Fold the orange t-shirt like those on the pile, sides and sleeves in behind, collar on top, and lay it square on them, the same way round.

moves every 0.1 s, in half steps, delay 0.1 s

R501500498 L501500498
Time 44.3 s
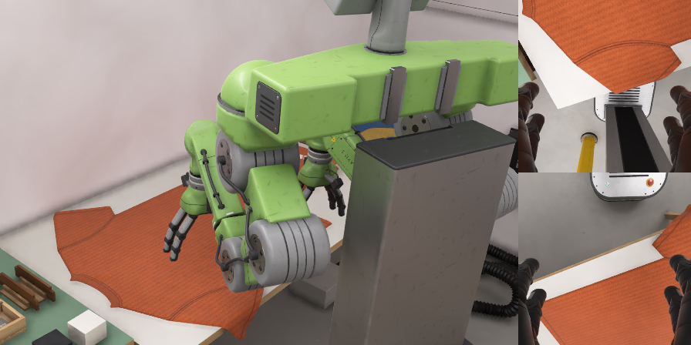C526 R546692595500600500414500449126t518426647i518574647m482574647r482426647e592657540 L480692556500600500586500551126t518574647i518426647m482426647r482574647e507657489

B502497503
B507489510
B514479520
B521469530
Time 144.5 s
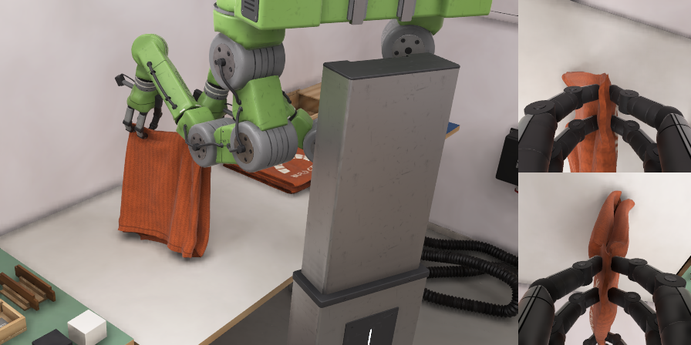C526 R474662626476596514459503409003t519493646i518512646m482509645r482490646e550647607 L433663647485594531546479586002t518508646i518490645m482490645r482509646e486638574

R507474518513494499500 L498472505510492502500
R506478516511494500500 L500476504508494501500
R505484513511496500500 L501480503508494501500
R505488509508496501500 L501484503505494502500
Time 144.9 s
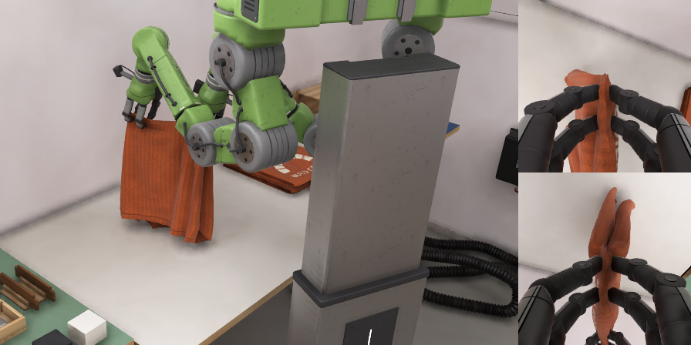C526 R474656631475594522463512408003t519493646i518512646m482509645r482490646e550644607 L432657649482591537541473587002t518508646i518490644m482491645r482509646e486638574

hold
R504496500
L503498499
hold
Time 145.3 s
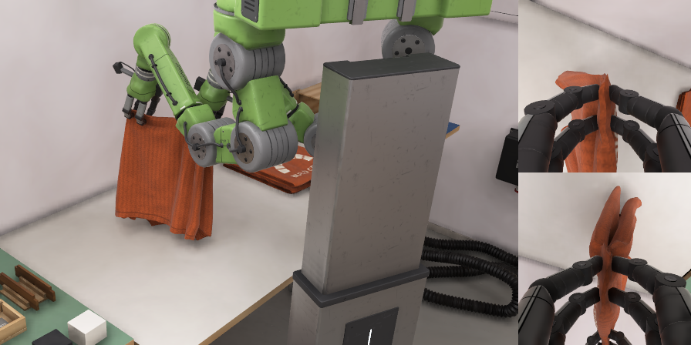C526 R474655632475593525465515408003t519493646i518512646m482509645r482490646e550644607 L432655649480590538539472588002t518508646i518490644m482491645r482509646e486638574

hold
hold
hold
hold
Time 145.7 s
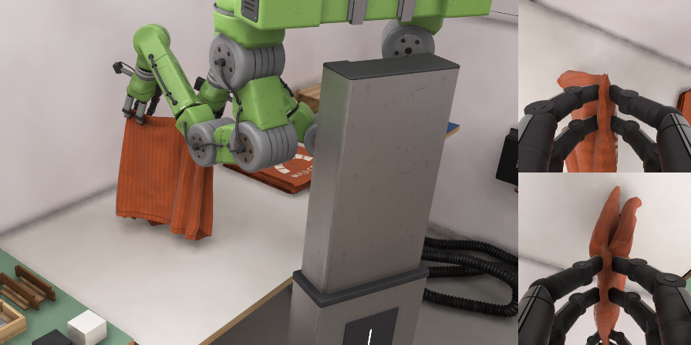C526 R474655632475594525465515408003t519493646i518512646m482509645r482490646e550644607 L431655649480590538539472588002t518508646i518490644m482491645r482509646e486638574

L503498499
hold
hold
hold
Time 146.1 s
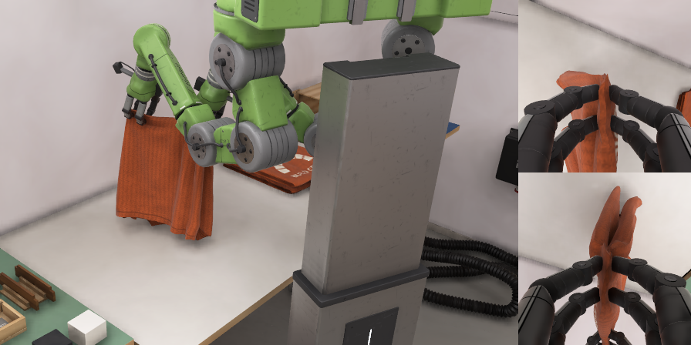C526 R474655632475594525465515408003t519493646i518512646m482509645r482490646e550644607 L431655649480590538539472588002t518508646i518490644m482491645r482509646e486638574

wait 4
R506496507503496499500 L503496499503496499500
R511494516505492498500 L504494500503490497500
R514492522508488497500e511490505 L506492501503486497500e499502502
R516490529509484495500 L506490501505484498500
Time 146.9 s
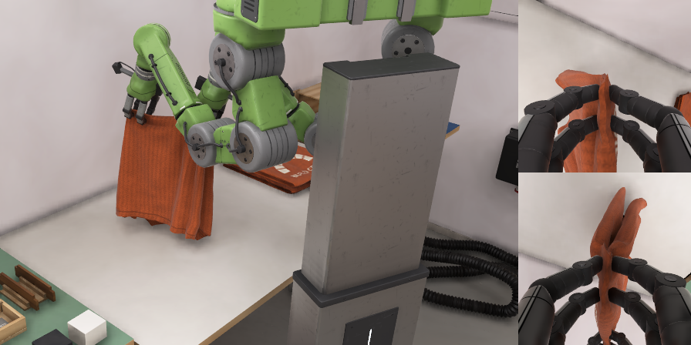C526 R475654635475593526469518407003t519493646i518512646m482509645r482490646e550644607 L432654649480590539535470589002t518508646i518490644m482491645r482509646e486638574

R519488537511482494500 L509488500506480496500
R519488541513478495500 L511488500507476494500
R518488543513476495500 L513488501508476492500
R518490543512478492500 L513490501508474492500
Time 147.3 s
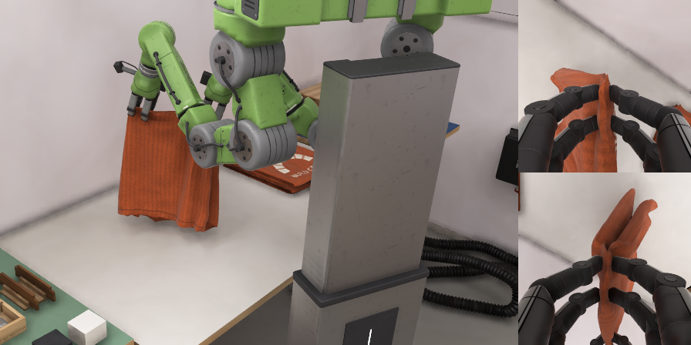C526 R478652643475592530484526405002t520493646i518512646m482509645r482490646e553642609 L433652650477589539519464591002t518508646i518490644m482491645r482509646e487639574

R517488545514478493500 L513490501507474494500
R515490544514476493500 L514490502507474494500
R515492544513476495500 L514492502507474494500
R515494546513476495500 L517492501507474494500
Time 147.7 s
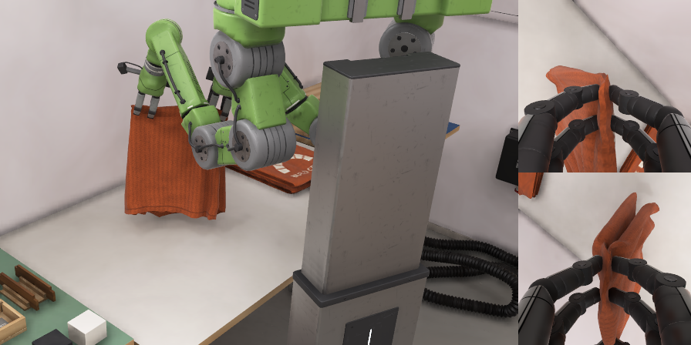C526 R481650653474591534502535407002t520494646i518512646m482509645r482490646e554642612 L435650650474588539499459591002t518508646i518490644m482491645r482509646e488639574

R513494545511476494500 L522494501508474492500
R511494544511476496500 L522494501508476492500
R509494543511476496500 L523494503507476494500
R509494543512474497500 L523494503509474495500
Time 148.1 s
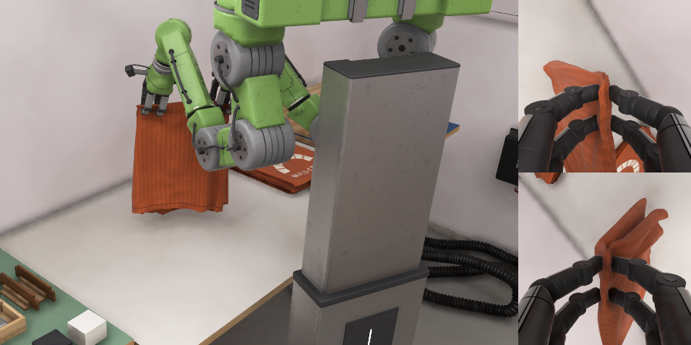C526 R484649663471589536520542412002t520494646i518512646m482509645r482490646e556642616 L439649651471587539480455587002t518508646i518490644m482491645r482509646e489641574

R510494546512474497500 L526496505509474495500
R510494546511476496500 L528496506507474494500
R509494548511476496500 L527496508507474494500
R510496551511474496500 L527494512507474494500
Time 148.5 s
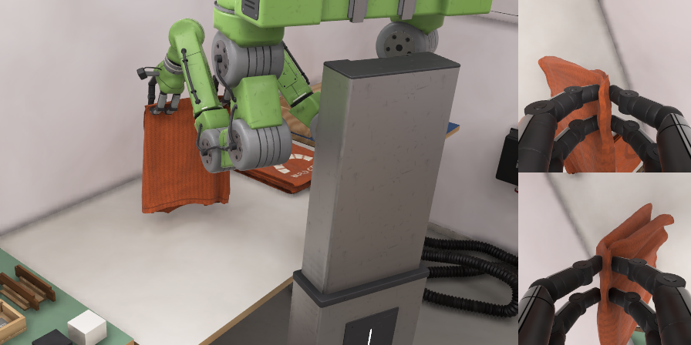C526 R485648674467587537538548421002t520494646i518512646m482509645r482490646e557643619 L444649652467586538462451579002t517508646i518490644m482491645r482509646e492642574

R510496551511474496500 L530494516509474495500
R510496552508474497500 L536496518509474495500
R511496553508474497500 L538498519508474497500
R511494553508476497500 L539498520506476496500
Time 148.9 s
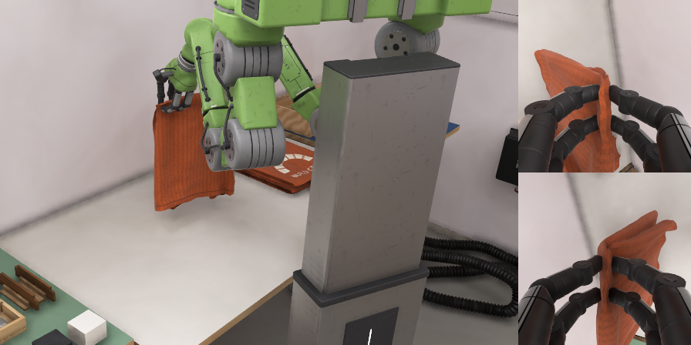C526 R486648686463586535554551433002t520494646i518512646m482509646r482490646e557642625 L451648656462585536446448566002t517508646i518490644m482491645r482509646e493642576

R510496546508478497500 L538496519506480496500
R507498538507482499500 L532496516506482496500
R507498529505486498500 L526498511505484498500
R505496522504490500500 L520498509503488497500
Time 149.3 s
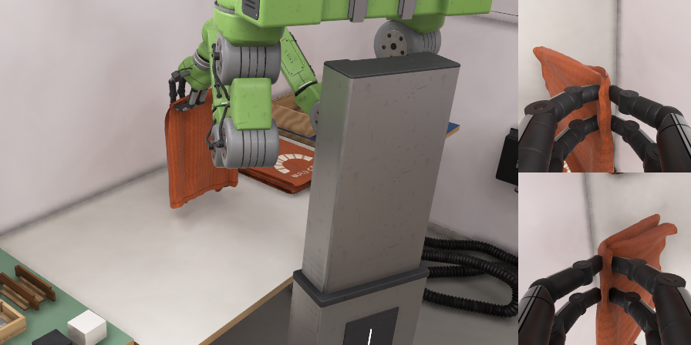C526 R488648696459585533565552445002t520494646i518512646m482509646r482490646e558640631 L458648660459585534436447555002t517508646i518491644m482491645r482509646e496642579

R504496511504494500500 L512498503503494499500
R502498501
hold
hold
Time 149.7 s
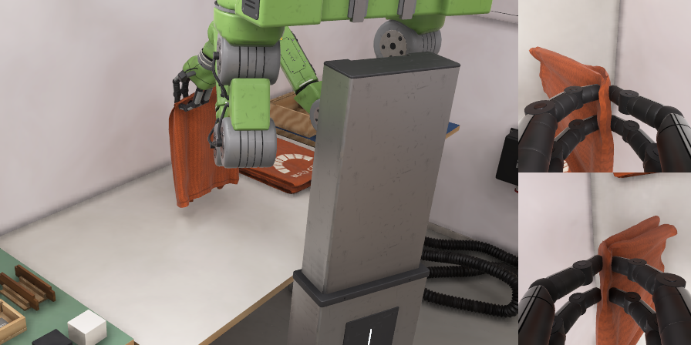C526 R488647698459585533567553448002t520494646i518512646m482509646r482490646e558640633 L460648661458585533433447552002t517508646i518491644m482491645r482509646e497642581

hold
hold
L503498499
hold
hold
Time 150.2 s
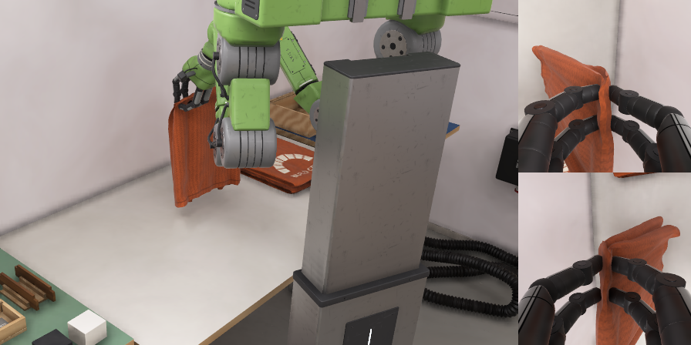C526 R488648698459585533567553448002t520494646i518512646m482509646r482490646e558640633 L460648661458585533433447552002t517508646i518491644m482491645r482509646e497642581

R501496498500498500500
hold
hold
R503500497
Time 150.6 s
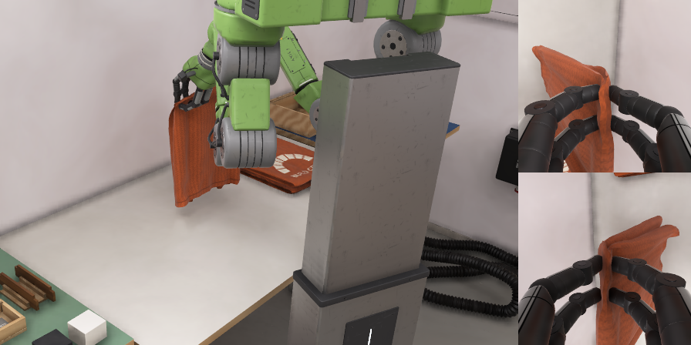C526 R488647698458585533567553448002t520494646i518512646m482509646r482490646e557640633 L460648661458585533433447552002t517508646i518491644m482491645r482509646e497642581

hold
hold
hold
hold
R501498498
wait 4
